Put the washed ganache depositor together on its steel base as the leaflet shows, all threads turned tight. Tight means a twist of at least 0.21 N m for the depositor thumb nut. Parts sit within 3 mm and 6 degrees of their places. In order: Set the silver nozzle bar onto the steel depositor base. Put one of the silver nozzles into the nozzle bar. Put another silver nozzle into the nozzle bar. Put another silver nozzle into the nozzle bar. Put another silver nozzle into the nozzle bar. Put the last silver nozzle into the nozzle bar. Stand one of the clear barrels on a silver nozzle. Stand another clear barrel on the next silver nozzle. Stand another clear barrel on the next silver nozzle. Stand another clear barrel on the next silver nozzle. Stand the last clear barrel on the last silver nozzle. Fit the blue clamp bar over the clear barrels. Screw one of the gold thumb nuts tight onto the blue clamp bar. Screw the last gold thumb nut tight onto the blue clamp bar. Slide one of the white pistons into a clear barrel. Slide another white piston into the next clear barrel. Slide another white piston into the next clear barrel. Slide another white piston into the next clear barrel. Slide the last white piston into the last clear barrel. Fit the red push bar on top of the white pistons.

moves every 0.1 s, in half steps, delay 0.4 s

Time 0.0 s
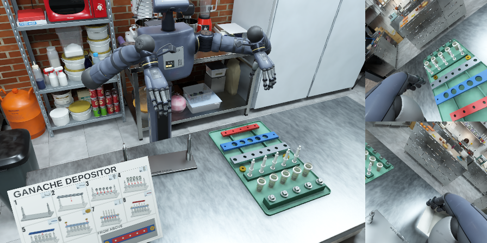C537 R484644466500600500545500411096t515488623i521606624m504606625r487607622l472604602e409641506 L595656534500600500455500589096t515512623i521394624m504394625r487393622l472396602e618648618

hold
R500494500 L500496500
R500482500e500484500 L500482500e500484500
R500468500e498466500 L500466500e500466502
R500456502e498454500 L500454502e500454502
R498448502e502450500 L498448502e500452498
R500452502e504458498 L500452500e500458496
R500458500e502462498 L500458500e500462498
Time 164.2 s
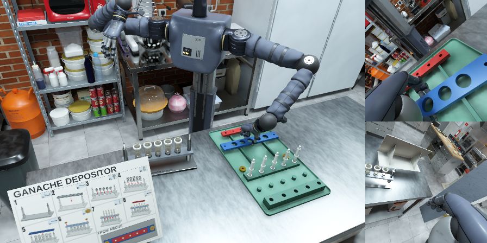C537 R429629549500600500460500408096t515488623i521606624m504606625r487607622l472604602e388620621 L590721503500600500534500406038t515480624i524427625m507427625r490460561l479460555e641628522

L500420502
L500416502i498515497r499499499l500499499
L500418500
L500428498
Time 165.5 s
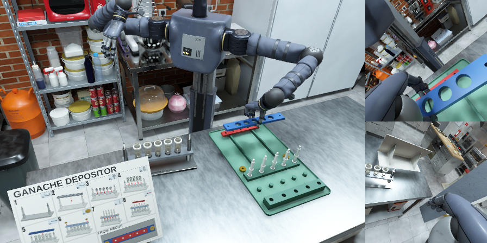C537 R429629549500600500460500408096t515488623i521606624m504606625r487607622l472604602e388620621 L590691503500600500534500406038t515480624i524427625m507427625r490458556l478458551e647623532

L472484491500464500500
L472484491500462500500
L470484491500462500500
L470484491500464502500
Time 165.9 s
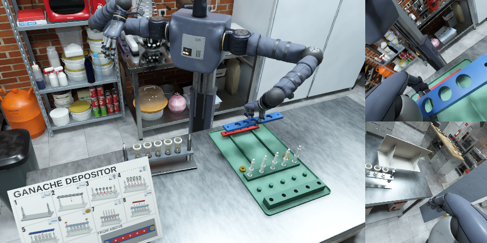C537 R429629549500600500460500408096t515488623i521606624m504606625r487607622l472604602e388620621 L588690502500600500542500409038t515480624i524427626m507427625r490458556l478458551e647623532

L470482491500464502500
L470482491500462500500
L472484491500462500500
L472486491500464500500
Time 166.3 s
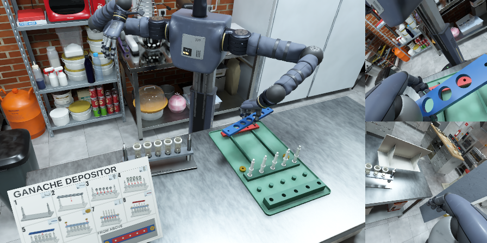C537 R429629549500600500460500408096t515488623i521606624m504606625r487607622l472604602e388620621 L582687500500600500566500424038t515480624i524427626m507427625r490458556l478458551e648623533

L470484491500464500500
L468484490500464500500
L466486490498464502500
L467486488498462502500
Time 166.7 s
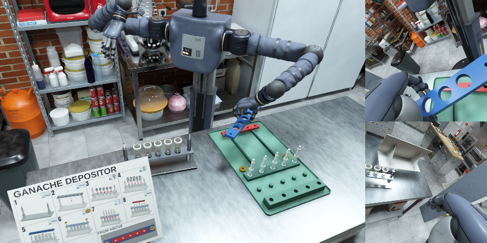C537 R429629549500600500460500408096t515488623i521606624m504606625r487607622l472604602e388620621 L575683498500600500584500446038t515480624i524427626m507427625r490458556l478458551e648622535

L467486488500462500500
L465488488500464500500
L461488488500464500500
L459490486500464500500
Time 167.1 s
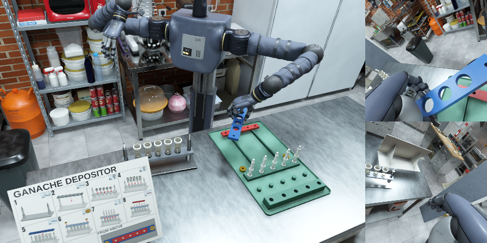C537 R429629549500600500460500408096t515488623i521606624m504606625r487607622l472604602e388620621 L568680496500600500596500472038t515480624i524427626m507427625r490458556l478458551e649622536

L457490486500464500500
L455492486500462502500
L451494484500462502500
L449496481500464500500
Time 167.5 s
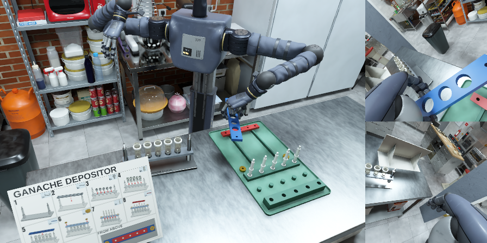C537 R429629549500600500460500408096t515488623i521606624m504606625r487607622l472604602e388620621 L560678493500600501600500500038t515480624i524427626m507427625r490458556l478458551e648622535

Re502500500 L445496481498464500500t504471491r500499500e468496450
L443496479498462500500e465494446
L441498481500462500500e457498440
Re500500502 L441500481500462500500e451500440
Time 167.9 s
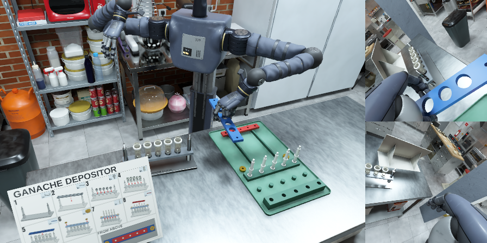C537 R429629549500600500460500408096t515488623i521606624m504606625r487607622l472604602e388620621 L549676489500600501596500527038t515480624i524427626m507427625r490458556l478458551e645623529

L441498479500462500500e443498439
L441498479500462500500
L441498481500462500500
L441498481498462500500
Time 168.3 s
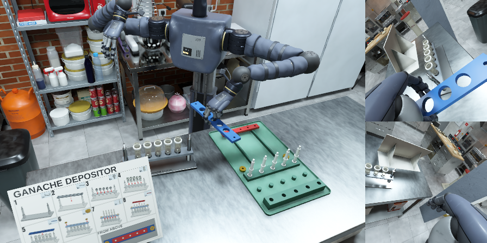C537 R429629549500600500460500408096t515488623i521606624m504606625r487607622l472604602e388620621 L537676485500600500585500553038t516480624i524427626m507427625r490457556l478458551e637622517

L441498479498464500500
L441498479500464500500
L441498481500462500500
L441500481500462500500
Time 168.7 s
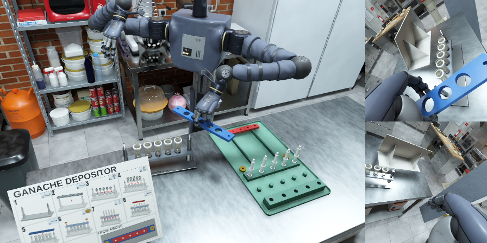C537 R429629549500600500460500408096t515488623i521606624m504606625r487607622l472604602e388620621 L524676480500600500566500575038t516480624i524427626m507427625r490457556l478458551e623622504

L441500481500464500500e411494470
L443498479498464500500t502471492
L443496479498464500500
L441498481500464500500
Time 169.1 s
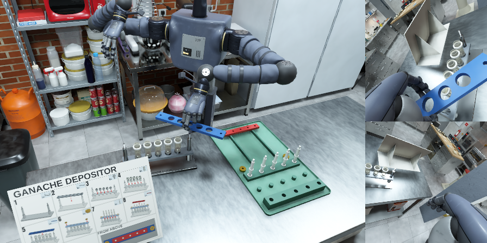C537 R429629549500600500460500408096t515488623i521606624m504606625r487607622l472604602e388620621 L511676475500600500542500591038t516480624i524427626m507427625r490457556l478458551e605623493

L441500481500464500500
L441498481498462500500
L441498481498462500500
L445502481500466500500
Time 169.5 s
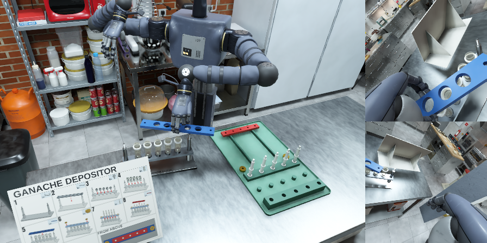C537 R429629549500600500460500408096t515488623i521606624m504606625r487607622l472604602e388620621 L498676470500600500516500599038t516480624i524427626m507427625r490457556l478458551e585623488

L457514486500472500500
L470524491498480500500
L486516493
L498504498t501471492
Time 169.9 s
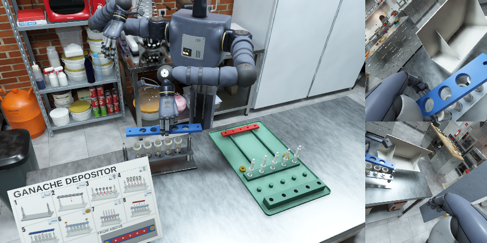C537 R429629549500600500460500408096t515488623i521606624m504606625r487607622l472604602e388620621 L484676466500600500487500599038t516480624i524427626m507427625r490457556l478458551e565624488

L502500500500500502500
hold
L500500502
L500510502
